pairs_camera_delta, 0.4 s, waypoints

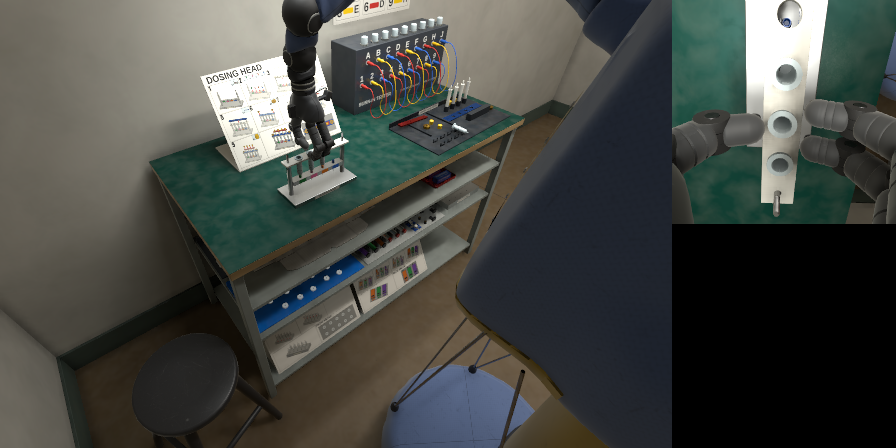R -71 -203 1009, 5 72 70, 62 53 -58, 28, tips 0 -26 159, 15 24 160, -15 24 160. Base. Camera 1474, -1 -73 -68

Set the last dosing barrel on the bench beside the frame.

position x=+0 y=-25 z=-23 grip=+1 thumb thumb_x=+0 thumb_y=+0 thumb_z=+0 index index_x=+0 index_y=+0 index_z=+0 middle middle_x=+0 middle_y=+0 middle_z=+0 | base forward=+0 left=+0 turn_left=+0.0
